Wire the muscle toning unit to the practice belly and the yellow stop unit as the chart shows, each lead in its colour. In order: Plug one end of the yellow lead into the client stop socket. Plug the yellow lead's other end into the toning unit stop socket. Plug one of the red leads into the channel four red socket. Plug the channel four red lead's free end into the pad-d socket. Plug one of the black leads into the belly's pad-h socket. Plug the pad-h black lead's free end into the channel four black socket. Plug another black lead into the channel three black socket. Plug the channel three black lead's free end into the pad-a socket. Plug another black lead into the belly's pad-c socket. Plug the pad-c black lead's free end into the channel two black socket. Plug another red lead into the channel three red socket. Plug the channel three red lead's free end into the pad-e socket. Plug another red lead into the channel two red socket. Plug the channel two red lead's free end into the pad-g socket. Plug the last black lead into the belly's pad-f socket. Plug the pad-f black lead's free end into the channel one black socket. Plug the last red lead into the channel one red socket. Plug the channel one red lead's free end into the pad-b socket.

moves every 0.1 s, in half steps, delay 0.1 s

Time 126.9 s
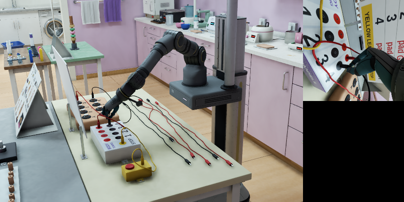C519 R449647614474586543415501447000t513530605i513547606m505536562e526571667

R498500502t500505498i501493498m500500499
R500504502500500502500t501512496i502487495m500500497
R500508504t501515496i502486495
R502512504498500504500m500500497
R502516504496500504500m500500497
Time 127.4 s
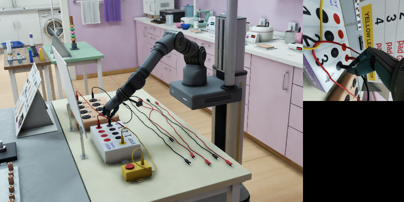C519 R449647614472586543415499447000t512529605i514543605m505536559e526571666

R502522504496500504500
R502526504496500504500t503516495m500500497
R502530504498500504500
R500530504
Rt504514496i502489496m500500498
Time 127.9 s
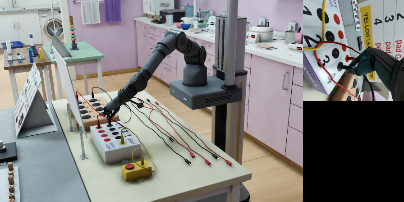C519 R450648614469586540416494447000t509530605i514543605m505536555e528571665

R498520506t504511497i501491497m500501498
R500512506
Rm500500501
R500512506
hold
Rt505512496i502489496
Rt505513496i502488496
R500510506t505514496m500501499
R500506504t504509497i501493497m500500501
R500500502t504500499i500504500m500500505
